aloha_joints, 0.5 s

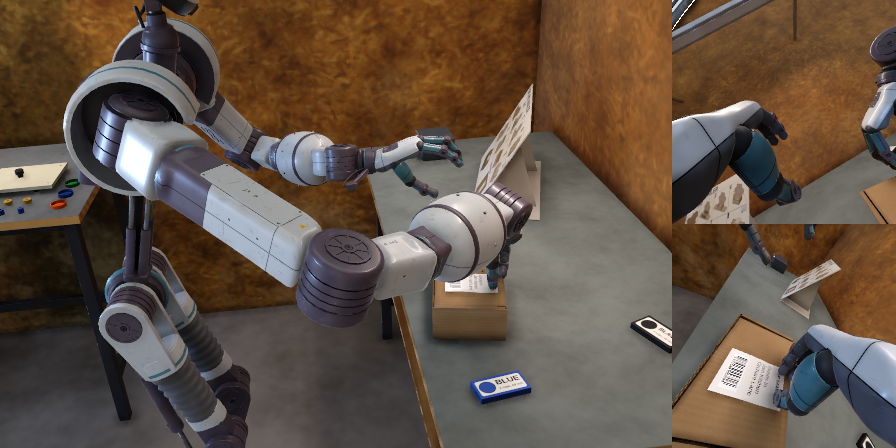R joints 79 44 -80 90 91 -50 -31, 714 -113 104, 0 0 -100, 36 93 0, 27, tips 21 34 153, 29 82 154, 5 82 154. L joints 29 45 -43 129 144 48 -105, 647 121 246, 81 -14 -57, -56 9 -82, 80, tips 21 -7 153, 34 -108 154, 9 -108 155. Torso joints 541. Base. Camera 344 -1396 946, 2 88 -47, 100 -6 -7
[0.508, 0.793, -0.743, 2.255, 2.515, 0.843, -1.832, 0.67, 0.021, -0.007, 0.153, 0.034, -0.108, 0.154, 0.009, -0.108, 0.155, 1.378, 0.770, -1.401, 1.575, 1.594, -0.867, -0.540, 0.23, 0.021, 0.034, 0.153, 0.029, 0.082, 0.154, 0.005, 0.082, 0.154, 0.541, 0.000, 0.000, 0.000]

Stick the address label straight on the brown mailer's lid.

[0.511, 0.793, -0.743, 2.255, 2.518, 0.844, -1.834, 0.68, 0.021, -0.008, 0.153, 0.034, -0.108, 0.154, 0.009, -0.109, 0.155, 1.393, 0.831, -1.430, 1.720, 1.506, -0.844, -0.378, 0.22, 0.022, 0.034, 0.153, 0.029, 0.081, 0.155, 0.006, 0.081, 0.155, 0.541, 0.000, 0.000, 0.000]
